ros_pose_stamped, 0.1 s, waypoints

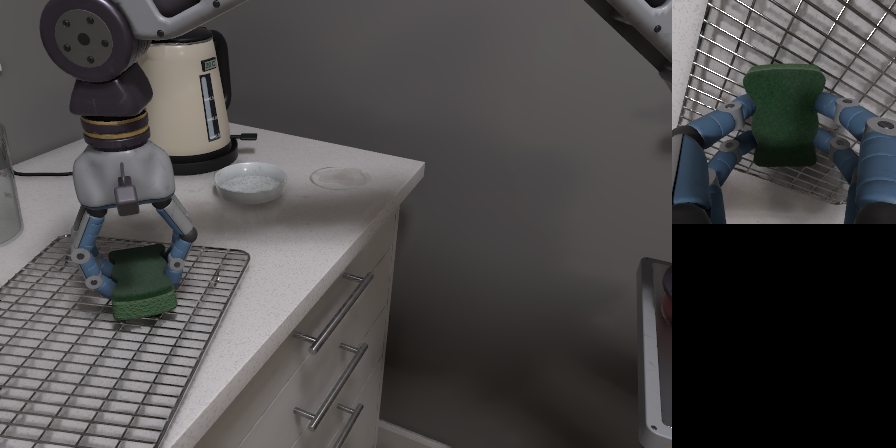R 904 307 49, 0 0 -100, 68 73 0, 46, tips 18 -30 147, 18 32 147, -18 33 147, -18 -32 147. Camera 505 680 395, 36 -80 -49, -91 -42 3
pose: {position: {x: 0.9041, y: 0.3067, z: 0.0488}, orientation: {x: 0.365, y: 0.931, z: 0.000, w: 0.002}}
gripper: {position: 0.0462}
thumb: {thumb_x: 0.0184, thumb_y: -0.0298, thumb_z: 0.1473}
index: {index_x: 0.0184, index_y: 0.0324, index_z: 0.1472}
middle: {middle_x: -0.0184, middle_y: 0.0325, middle_z: 0.1473}
ring: {ring_x: -0.0184, ring_y: -0.0322, ring_z: 0.1473}

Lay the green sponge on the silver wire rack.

pose: {position: {x: 0.9044, y: 0.3073, z: 0.0473}, orientation: {x: 0.365, y: 0.931, z: 0.000, w: 0.001}}
gripper: {position: 0.0304}
thumb: {thumb_x: 0.0184, thumb_y: -0.0261, thumb_z: 0.1459}
index: {index_x: 0.0184, index_y: 0.0275, index_z: 0.1458}
middle: {middle_x: -0.0184, middle_y: 0.0271, middle_z: 0.1461}
ring: {ring_x: -0.0184, ring_y: -0.0281, ring_z: 0.1468}
